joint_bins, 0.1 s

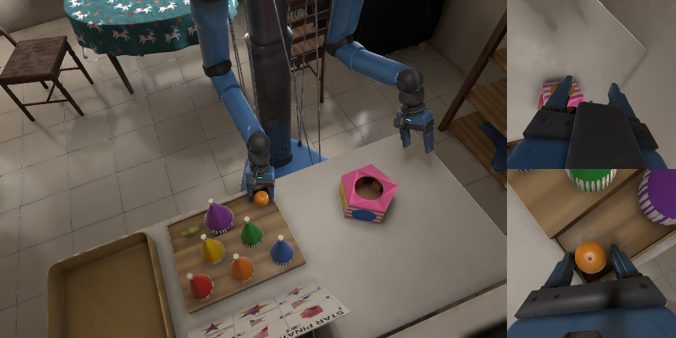R joints -5 -24 102 -14 -58 -145, 352 -235 32, 37 -17 -91, -41 -91 0, 67. L joints 10 -13 120 0 -77 97, 456 281 186, 49 9 -86, 82 27 50, 70. Torso joints 779. Base. Camera 900 -361 1094, -53 11 -84, 35 93 -10

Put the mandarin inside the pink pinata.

128 128 128 128 128 128 168 128 128 128 128 128 128 190 128 128 128 128
